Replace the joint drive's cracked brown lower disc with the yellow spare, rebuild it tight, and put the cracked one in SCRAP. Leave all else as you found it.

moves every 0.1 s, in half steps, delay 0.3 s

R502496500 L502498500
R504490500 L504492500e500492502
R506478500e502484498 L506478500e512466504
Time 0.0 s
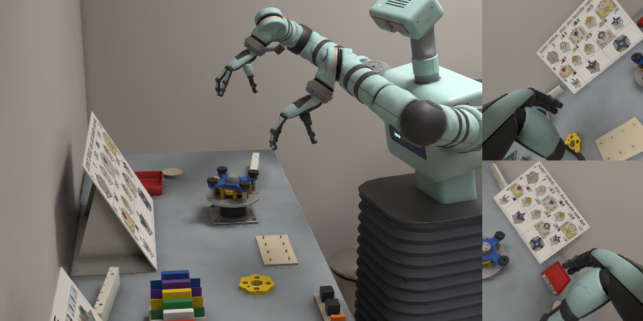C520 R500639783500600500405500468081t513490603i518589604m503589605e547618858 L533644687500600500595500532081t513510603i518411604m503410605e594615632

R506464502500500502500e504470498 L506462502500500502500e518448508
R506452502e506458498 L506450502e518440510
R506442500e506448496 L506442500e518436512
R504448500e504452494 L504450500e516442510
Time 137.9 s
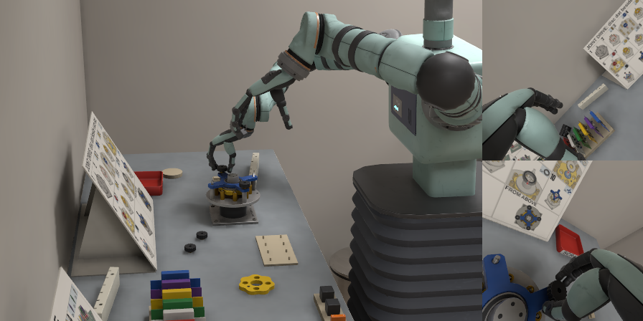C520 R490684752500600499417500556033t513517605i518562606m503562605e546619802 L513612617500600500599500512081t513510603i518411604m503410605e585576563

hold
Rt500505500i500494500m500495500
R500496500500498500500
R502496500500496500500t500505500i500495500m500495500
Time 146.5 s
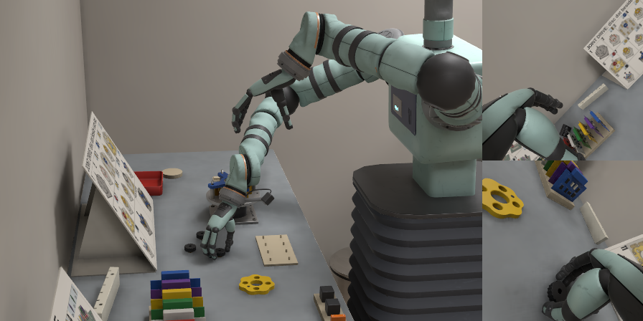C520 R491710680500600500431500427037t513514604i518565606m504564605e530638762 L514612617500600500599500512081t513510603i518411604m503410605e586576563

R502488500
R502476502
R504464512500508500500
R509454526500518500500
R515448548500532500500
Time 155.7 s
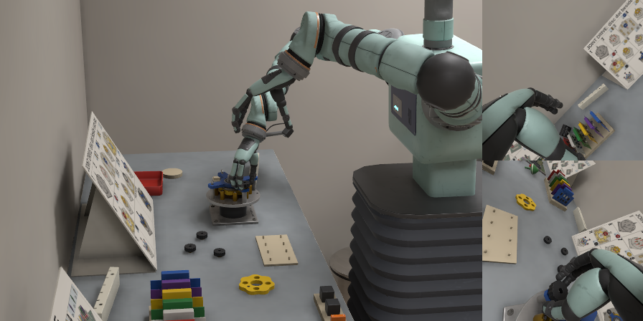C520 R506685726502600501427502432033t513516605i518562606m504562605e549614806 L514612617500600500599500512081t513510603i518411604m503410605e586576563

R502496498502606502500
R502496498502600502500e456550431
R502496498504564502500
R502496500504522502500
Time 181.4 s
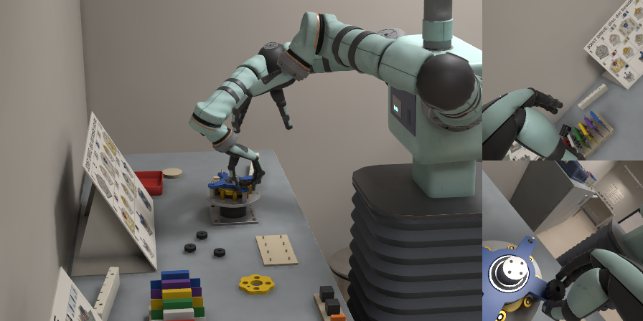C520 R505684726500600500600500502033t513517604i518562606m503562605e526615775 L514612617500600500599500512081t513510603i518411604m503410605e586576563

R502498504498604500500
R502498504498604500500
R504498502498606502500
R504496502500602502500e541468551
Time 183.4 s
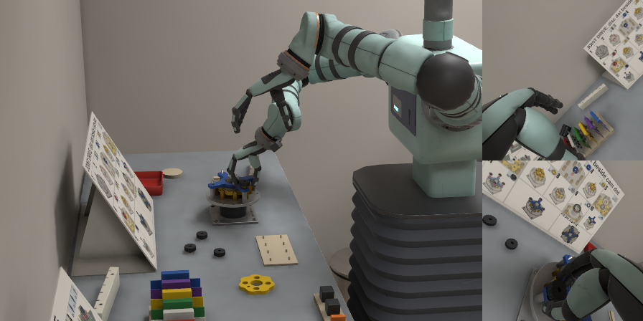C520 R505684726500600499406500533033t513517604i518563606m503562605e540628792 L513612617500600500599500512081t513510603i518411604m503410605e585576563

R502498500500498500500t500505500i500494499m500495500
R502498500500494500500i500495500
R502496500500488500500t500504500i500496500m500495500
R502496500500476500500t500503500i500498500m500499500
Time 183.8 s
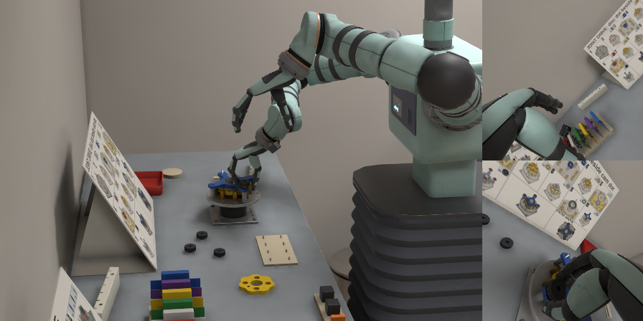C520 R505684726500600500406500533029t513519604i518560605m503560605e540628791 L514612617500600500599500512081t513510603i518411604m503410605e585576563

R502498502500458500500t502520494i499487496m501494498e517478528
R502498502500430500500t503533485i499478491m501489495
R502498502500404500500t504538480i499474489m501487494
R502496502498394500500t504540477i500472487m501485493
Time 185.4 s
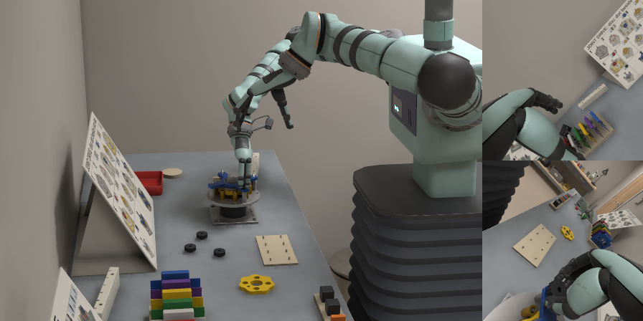C520 R505684726500600500521501402022t514522604i518557605m503556606e541613798 L514612618499600500599501512081t513510603i518411604m503410605e585577563

R502498498502390500500t500520493i500487496m500493497e452504417
R502498498502392500500t499520493
R502498498502392502500t499519494m501494498
R504498500502390502500i499488496
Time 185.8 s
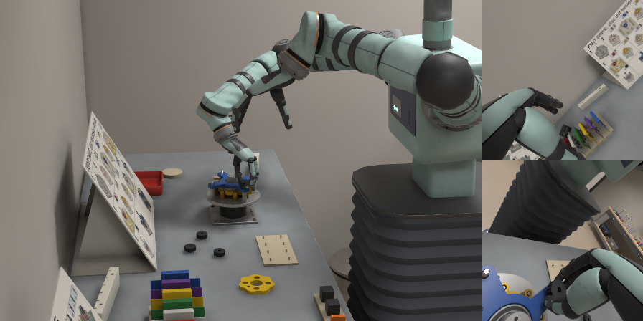C520 R505684726500600499586500449021t515523604i517556605m503556605e530616783 L514612618500600500599500512081t513510603i518411604m503410605e585576563

R504498500502390502500e479492440
R504498500504392502500t499517494i499490497m500495498
R504498500504404502500
R502498498502446502500
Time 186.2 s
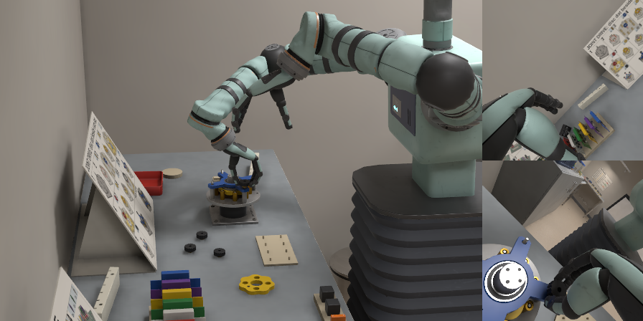C520 R505684726500600499593500537020t514523604i518556605m504556605e525615770 L513612617500600500599500512081t513510603i518411604m503410605e586576563

R502498500500482502500t500518494
Rt500520494i499488497m501494498
Rt500520493i499487496
R504498500502500500500t499518495i499489497
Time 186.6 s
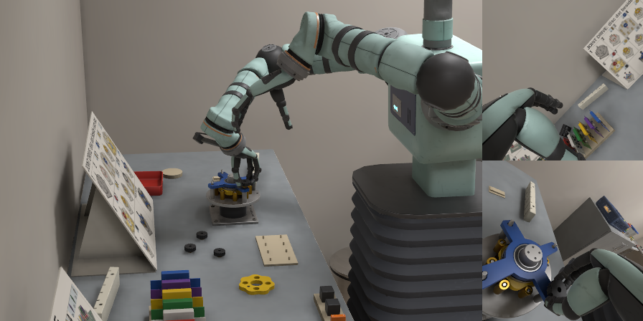C520 R505684726500600500568500573020t514523604i518556605m503556605e524615766 L514612617500600500599500512081t513510603i518411604m503410605e586576563

Rt499515495i499491497m500495498
R502494500t499514496i499492498
R502486500t499513497m500496499
R504476500t499512497i499493498
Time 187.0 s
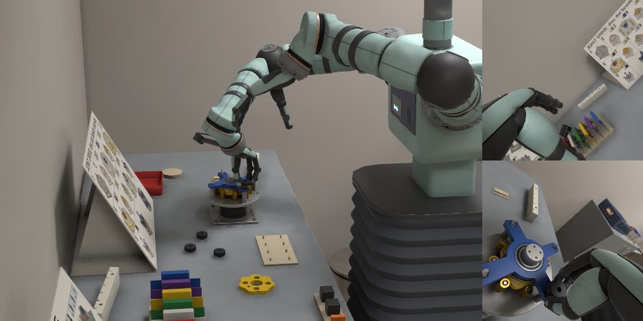C520 R505684726501600500568500573021t514523604i518556605m504556605e524615766 L514612617500600500599500512081t513510603i518411604m503410605e586576563

R504472500
R502474502t500511497
hold
Ri499494498
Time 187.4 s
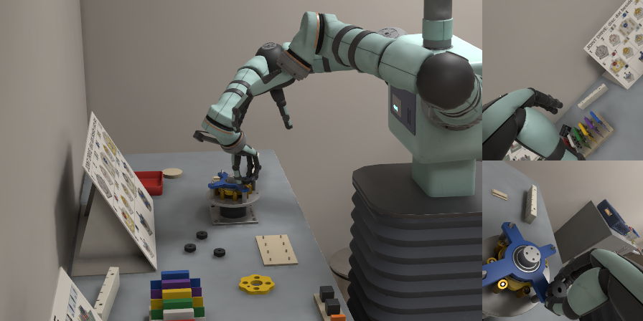C520 R505680726501600500568500573021t512523604i518556605m503556605e523612766 L514612617500600500599500512081t513510603i518411604m503410605e586576563

R500498502
hold
Ri500494499
hold
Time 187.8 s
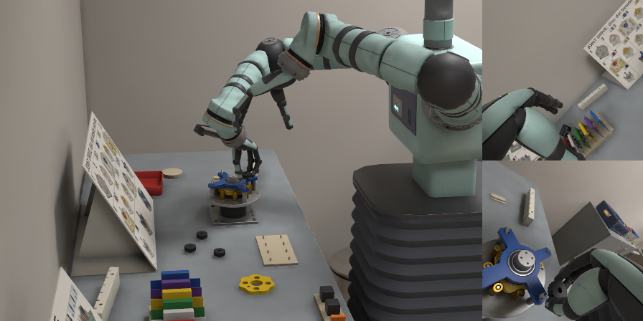C520 R505678726500600500568500574021t512523604i518556605m503556605e523611766 L514612617500600500599500512081t513510603i518411604m503410605e586576563

R500496498500512500500
R498496492500528500500
R498496486500550500500
R496496480500572502500
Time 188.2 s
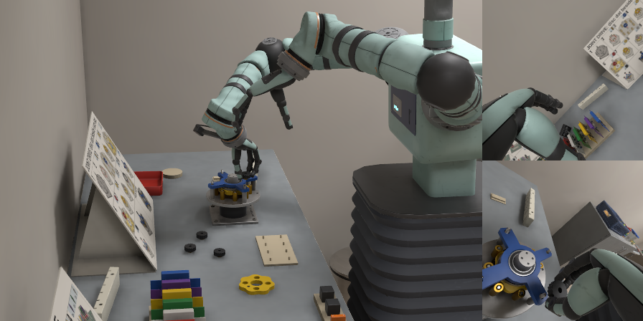C520 R505678726500600500569500573021t512523604i518557605m503557605e523611766 L514612617500600500599500512081t513510603i518411604m503410605e586576563

R493496476500584502500t502510497
R495498474498588500500
R495500474498588500500
R493504476498588500500
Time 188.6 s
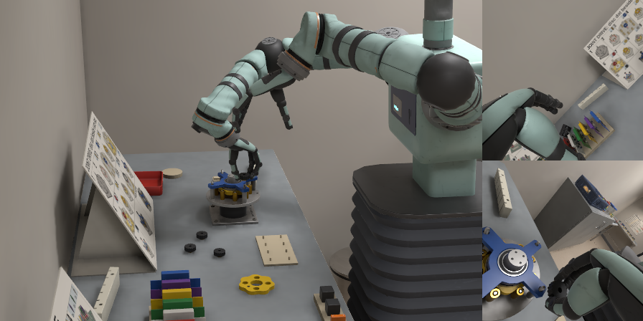C520 R504678722500600501593500537021t512523604i518557605m503557605e523610766 L514612617500600500599500512081t513510603i518411604m503410605e586576563

R493512476498590500500
R493522474500590500500e515514538
R493530474500588502500e517514538
R495534474498588502500e519518540
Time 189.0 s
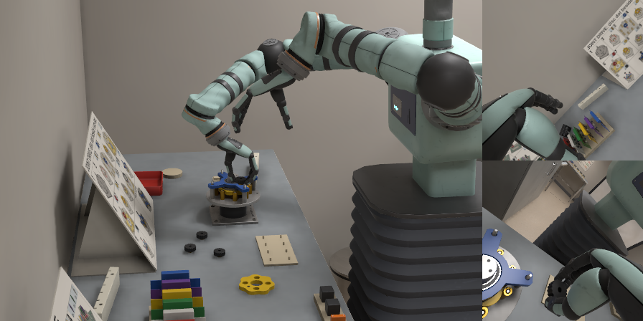C520 R502679716500600501595500470021t513523604i518557605m503556605e525614772 L514612617500600500599500512081t513510603i518411604m503410605e586576563

R495534474498590502500e519514538
R495538476498590502500e517510532
R495536474498588502500e511498522
R495536474498588502500e498480502
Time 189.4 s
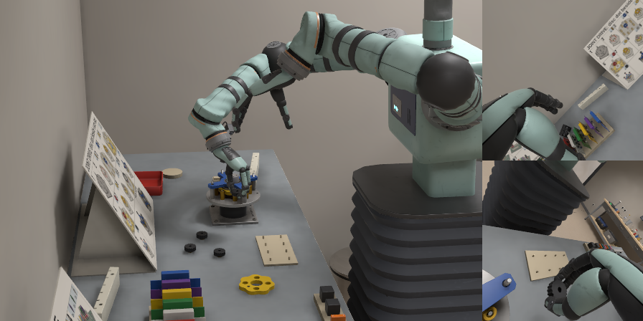C520 R500686710501600501555501417021t513523604i518557605m503556605e529616779 L514612617500600500599500512081t513510603i518411604m503410605e586576563

R495532478498576502500e486464482
R498522482498558504500e479454466
R502518484498548502500e485478472
R506516484498544500500e506536504
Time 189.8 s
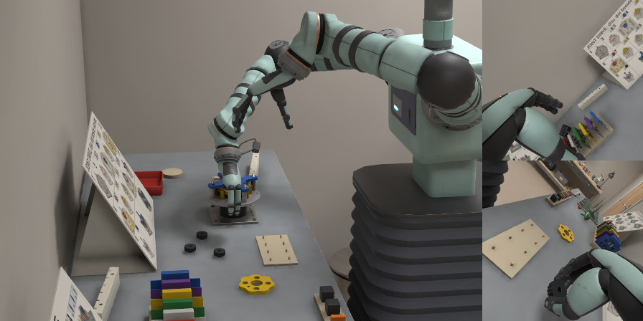C520 R498695704501600501492501400021t513523604i518557605m503556605e528612780 L514612617500600500599500512081t513510603i518411604m503410605e586576563

R504524482500554500500e527598523
R496532482500566502500
R494534488498550504500
R498534496500522504500
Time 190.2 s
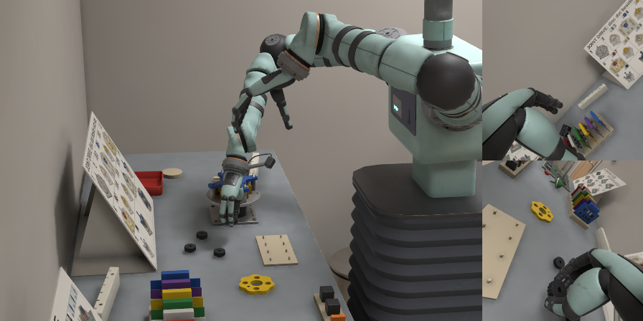C520 R498700700501600501455501410021t513523604i518557605m503556605e529618779 L514612617500600500599500512081t513510603i518411604m503410605e586576563

R502528500500506502500
R502518500
R504508502
R502500502
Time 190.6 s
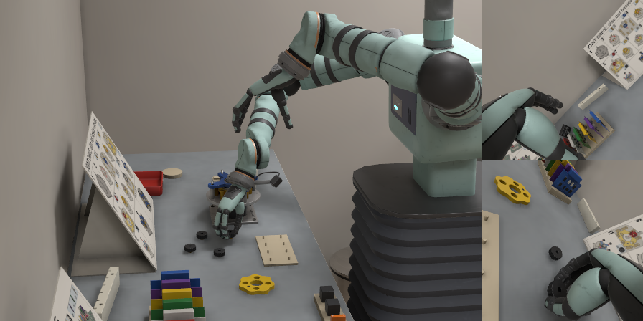C520 R497708698501600500432500427021t514523604i518557605m503556605e533632778 L514612617500600500599500512081t513510603i518411604m503410605e586576563

hold
hold
Rt500508498i499495498m500496498
Rt500504499i500498499m500498499
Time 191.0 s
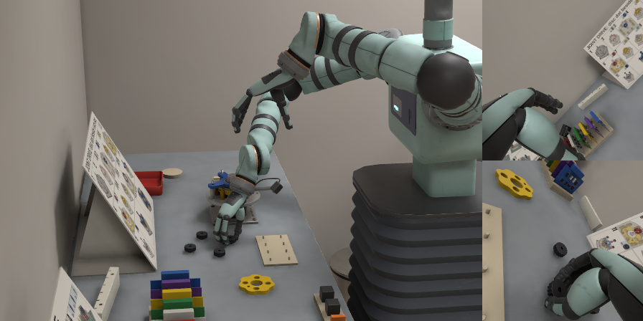C520 R497710698500600500431500427021t514523604i518557605m503556605e533633778 L514612617500600500599500512081t513510603i518411604m503410605e586576563

Rt500499500i500501500m500501500
hold
Rt500499500i500502500m500502500
Rt500498500i500503500m500503500
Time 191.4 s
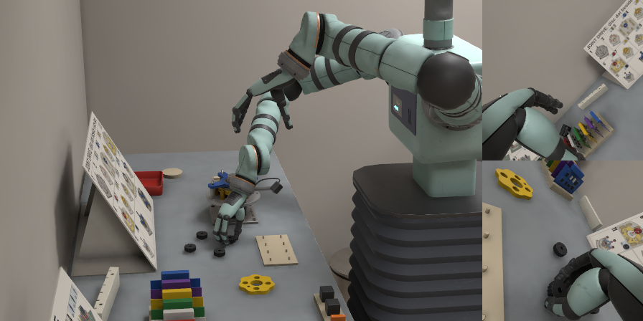C520 R497710698500600500431500427022t513522604i518557605m503557605e533633778 L514612617500600500599500512081t513510603i518411604m503410605e586576563

Rt500496500i500505500m500505500
Rt500494500i500505500m500506500
hold
hold
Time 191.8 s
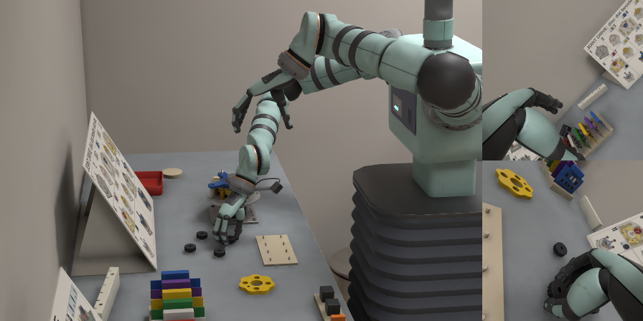C520 R497710698500600500431500427027t513520604i518560605m503559605e533633778 L514612617500600500599500512081t513510603i518411604m503410605e586576563

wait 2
R502496500
R502490500t499499500
R502480502
R502468502
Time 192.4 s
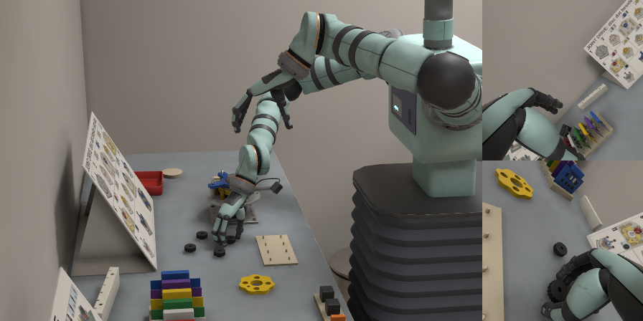C520 R497710698500600500431500427037t513515604i518564605m503565605e533633778 L514612617500600500599500512081t513510603i518411604m503410605e586576563

R502460500
R502466500
R502474502
R502484502
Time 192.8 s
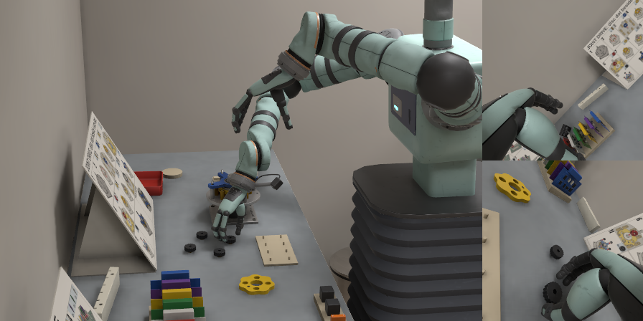C520 R497705698500600500431500427038t512514604i518564605m503565605e532629780 L514612617500600500599500512081t513510603i518411604m503410605e586576563

hold
hold
R502486506500498500500t500498500i499502500m500502500
R502472514500496500500t500493500i499508500m500507500
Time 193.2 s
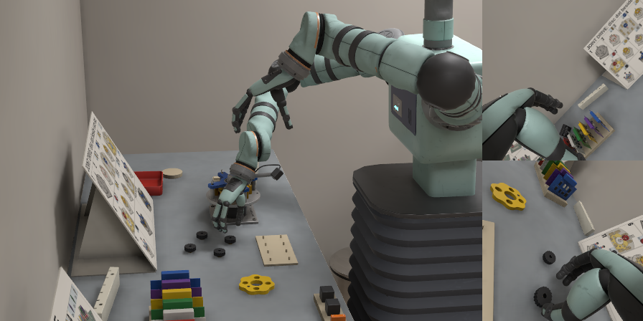C520 R497701698500600500431500427038t512514604i518564605m503565605e532627780 L514612617500600500599500512081t513510603i518411604m503410605e586576563

R503456524500492500500t500487500i500513500m500513500
R503440534500488500500t500484500i500516500m500516500
R503426544500486500500t500487500i500512500
R501420552500484500500
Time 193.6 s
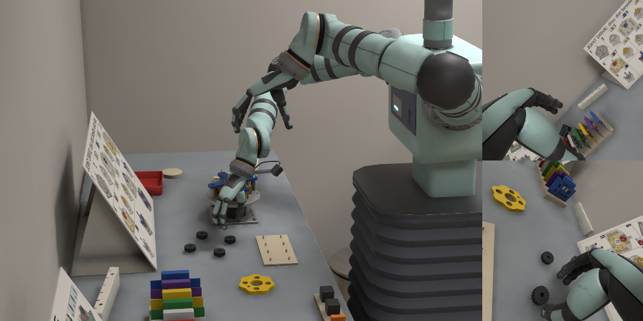C520 R497697700500600500433500426047t512510604i518569605m503569605e532622784 L514612617500600500599500512081t513510603i518411604m503410605e586576563

R502430568500478500500
R504448582502472498500
R502468592502468498500
R500486594500468498500
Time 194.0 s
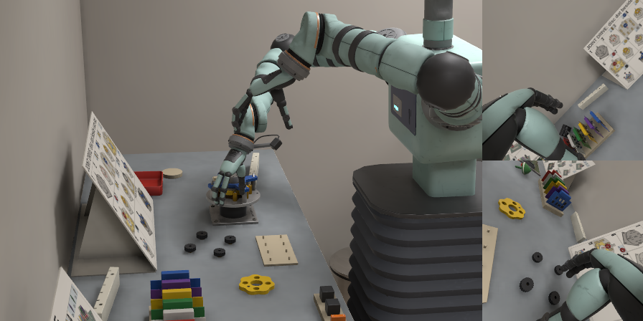C520 R497680713499600500444499417076t512495604i518584605m503583605e537606794 L514612617500600500599500512081t513510603i518411604m503410605e586576563

R502494584498472498500
R502498572498476500500
R501500552500484500500
R503498530500490500500
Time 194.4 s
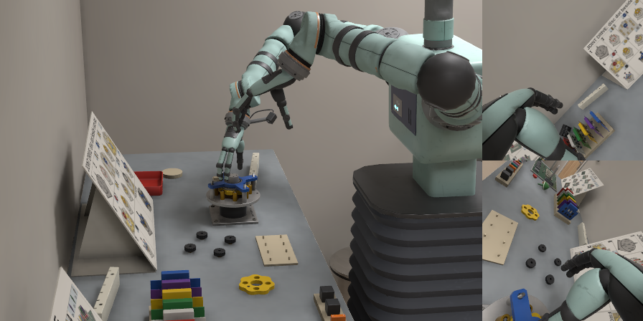C520 R497676732500600500465500406076t512495604i518584605m503583605e546599804 L514612617500600500599500512081t513510603i518411604m503410605e586576563

R502496514
hold
R502498500
hold
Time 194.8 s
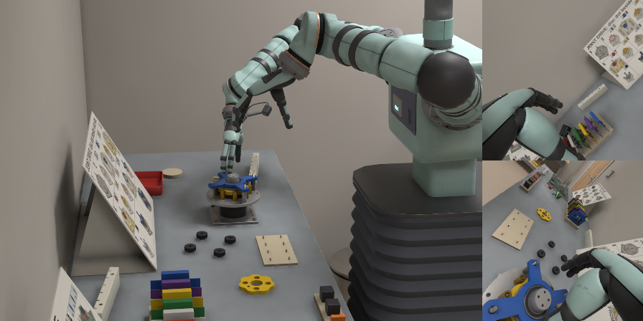C520 R498676740500600499473499404076t512495604i518584605m503583605e550601807 L514612618500600500599500512081t513510603i518411604m503410605e586576563

R502500500
R504506500
R504516500
R504528500
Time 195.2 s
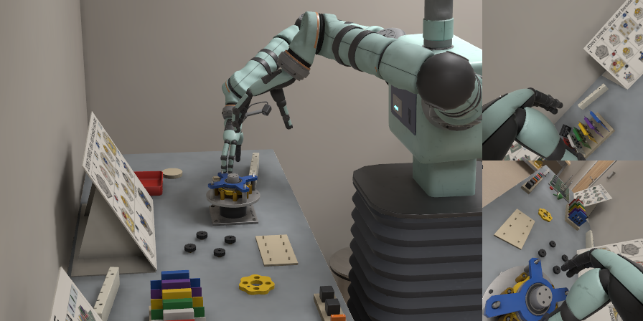C520 R498677740500600499473499404076t512495604i518584605m503583605e550601807 L514612617500600500599500512081t513510603i518411604m503410605e585576563

R504534498
R504530498498500500500
R502522500
R502516500
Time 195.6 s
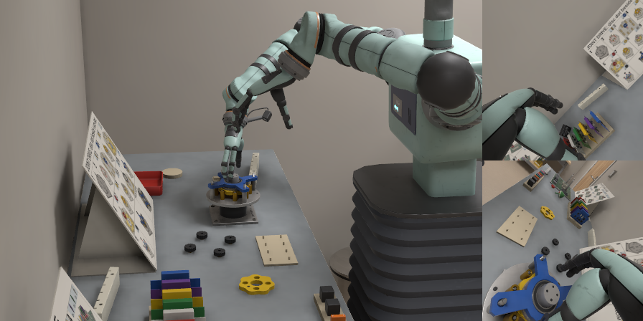C520 R498683739500600499473499404076t512495604i518584605m503583605e549605806 L514612617500600500599500512081t513510603i518411604m503410605e585576563

R502512500
R502506500
Re494494496
hold
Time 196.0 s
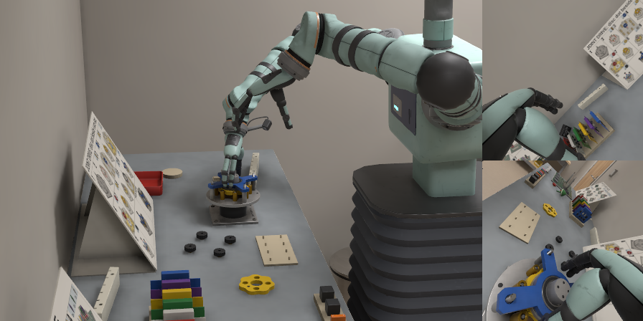C520 R498687739500600498473498404076t512495604i518584605m503583605e549608806 L514612617500600500599500512081t513510603i518411604m503410605e586576563

R502496500
Rt500504500i500497500m500497500
Rt500506500i500495500m500495500
Ri500495500
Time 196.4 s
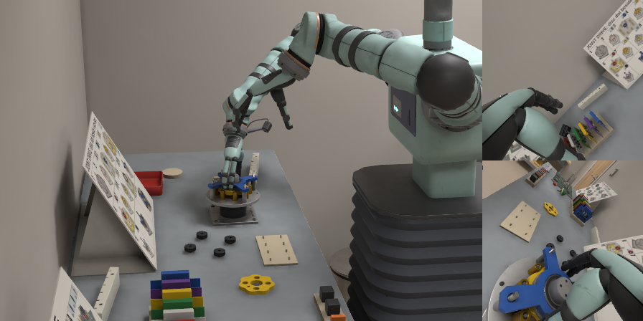C520 R498688739500600498473498404076t512495604i518584605m503583605e548607806 L514612617500600500599500512081t513510603i518411604m503410605e585577563

Rt500505500i500495500m500495500
Rt500506500i500495500m500495500
Rt500506500i500495500m500495500
Rt500504500i500499500m500499500
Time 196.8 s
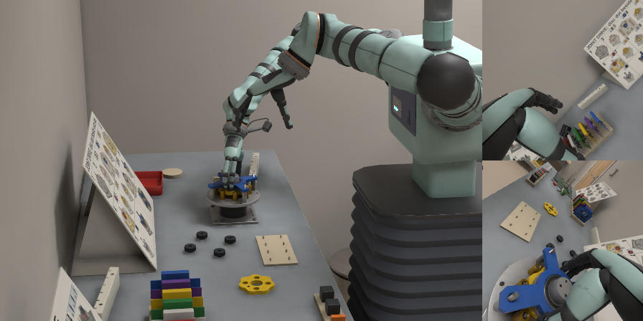C520 R498688739500600498473498404063t512501604i518577605m503577605e548607806 L514612617500600500599500512081t513510603i518411604m503410605e585577563

Rt500509501i500496501m500498500
Rt501514501i500493501m501497500
hold
Ri500492500m500495500
Rt500513500
Ri499492500
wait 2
R502492500
R502484500
R502474500
R502468500
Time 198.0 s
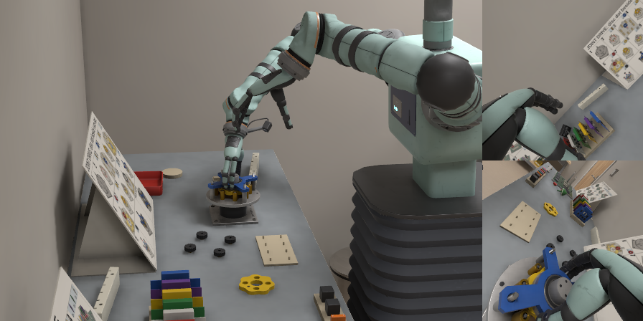C520 R498687740500600499473499404061t512503605i518576606m503577606e548607806 L514612617500600500599500512081t513510603i518411604m503410605e585577563

R502468500
R502472500
R502482500
hold
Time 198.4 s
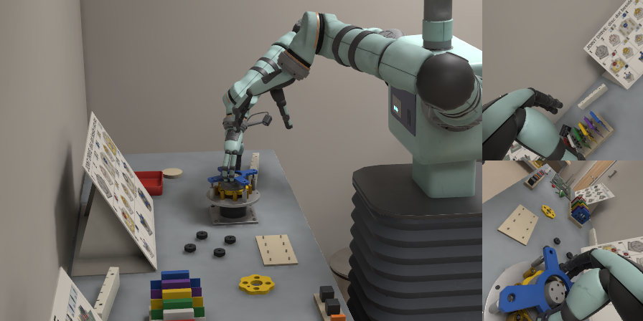C520 R498682740500600498473498404061t512503605i518576606m503577606e550604807 L514612617500600500599500512081t513510603i518411604m503410605e585577563

hold
hold
R500488492
R498482480
R493486458
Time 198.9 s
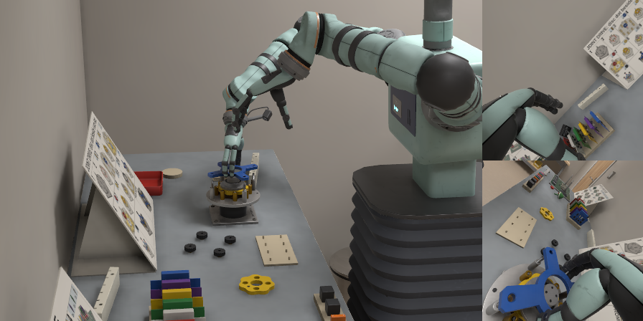C520 R498680740500600498473498404061t512503605i518576606m503577606e550603807 L514612617500600500599500512081t513510603i518411604m503410605e585577563

R486492434500502500500
R480496416
R478498405500504502500
R478496401e440498425
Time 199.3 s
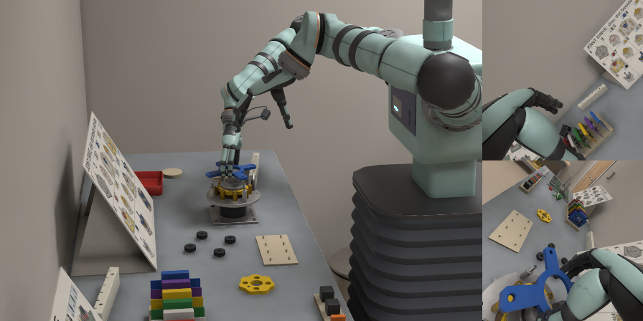C520 R496678731500600499473499404061t512503605i518576606m503577606e545603802 L514612618500600500599500512081t513510603i518411604m503410605e585577563

R478500403
R480520412500502502500
R482544422498504500500
R487566438
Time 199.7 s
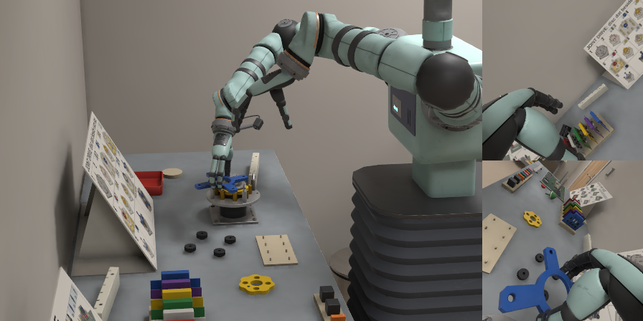C520 R490678710500600499471499404061t512503605i518576606m503577606e532603787 L513612617500600500599500512081t513510603i518411604m503410605e586576563

R489580452500502502500
R493578466
R497566476e497550460
R500550488e501538472
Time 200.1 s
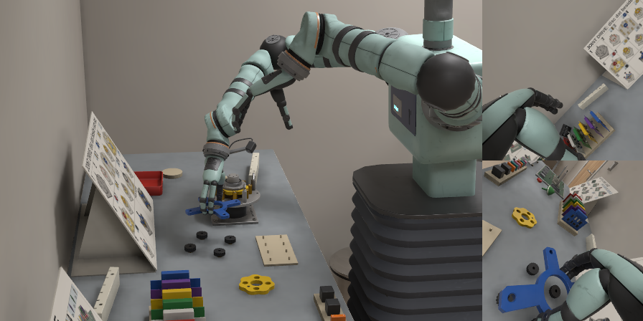C520 R486693695501600499469499405061t512503605i518576606m503577606e525614773 L514612617500600500599500512081t513510603i518411604m503410605e586576563

R500536498498502502500
R502524502
R502514502
hold
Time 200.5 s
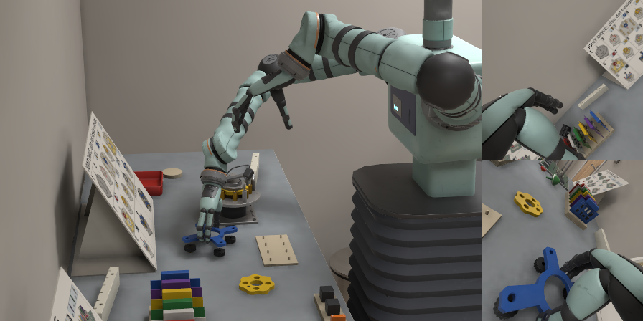C520 R485705692500600499469499405061t512503605i518576606m503577606e525623767 L514612617499600500599501512081t513510603i518411604m503410605e586576563

R502498502
hold
hold
Rt500506500i500496500m501498500
Rt501500500i500499500m500499500
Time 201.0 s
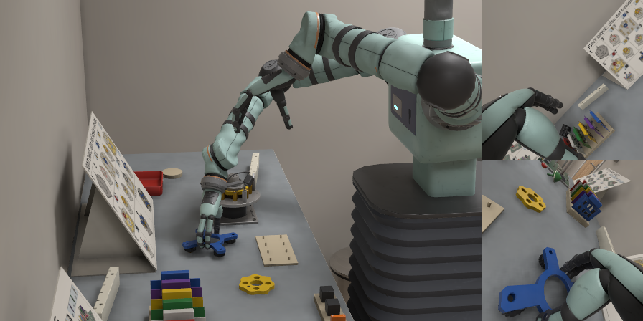C520 R485707692500600498468498405062t512502605i518577605m503577606e526625766 L514612617500600500599500512081t513510603i518411604m503410605e586576563

Rt500499500i500501500m500501500
Rt500499500i500502500m500502500
Rt500498500i500502500m500503500
Rt500498500i500503500m500503500
Rt500496500i500505500m500505500
Rt500496500
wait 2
Rt500499500
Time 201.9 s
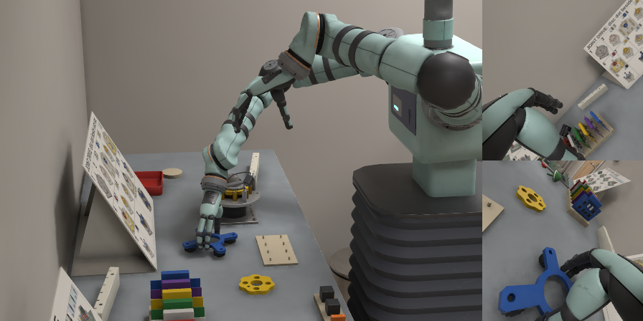C520 R485707692500600498468498405075t513496605i518583605m503583606e526625766 L514612617500600500599500512081t513510603i518411604m503410605e586576563

hold
R502492500
R502484500
R504474502502500500500
R504466502
R502466500502500500500
R502474500
